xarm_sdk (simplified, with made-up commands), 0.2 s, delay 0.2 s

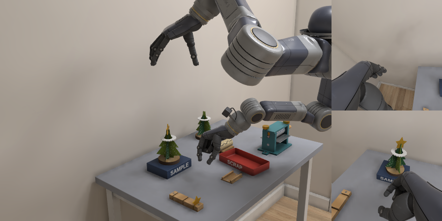R 457 141 95, 10 49 -87, 98 -20 -1, 12, tips 15 27 125, 16 66 126, 7 43 74, -10 40 66, -21 39 60. L 461 309 472, 14 -8 -99, -86 -51 -8, 96, tips 15 12 123, 21 -106 124, 4 -106 125, -13 -107 122, -28 -104 102. Base. Camera -92 1168 652, 54 -78 -31, -83 -56 -4
right.set_servo_cartesian([456.9, 140.6, 94.6, -179.6, -30.0, 78.1])
right.set_gripper_position(108)
right.move_thumb(15.0, 27.5, 124.5)
right.move_index(15.6, 66.1, 125.7)
right.move_middle(6.5, 43.3, 73.9)
right.move_ring(-10.1, 40.3, 65.9)
right.move_little(-21.4, 39.1, 59.6)
left.set_servo_cartesian([460.9, 309.3, 471.6, -175.2, -8.1, -60.2])
left.set_gripper_position(850)
left.move_thumb(15.1, 12.0, 123.1)
left.move_index(21.1, -105.7, 124.2)
left.move_middle(4.0, -106.2, 125.3)
left.move_ring(-12.5, -106.9, 121.6)
left.move_little(-28.1, -104.4, 102.2)
base.move(0.0, 0.0, 0.0)

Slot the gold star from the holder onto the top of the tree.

right.set_servo_cartesian([411.9, 224.0, 81.5, -180.0, -29.9, 76.0])
right.move_thumb(15.1, 27.5, 124.6)
right.move_index(15.5, 66.4, 125.7)
right.move_middle(6.5, 43.3, 74.0)
right.move_little(-21.5, 38.9, 59.5)
left.set_servo_cartesian([460.7, 309.2, 471.7, -175.2, -8.1, -60.2])
base.move(0.1, 0.0, 0.0)
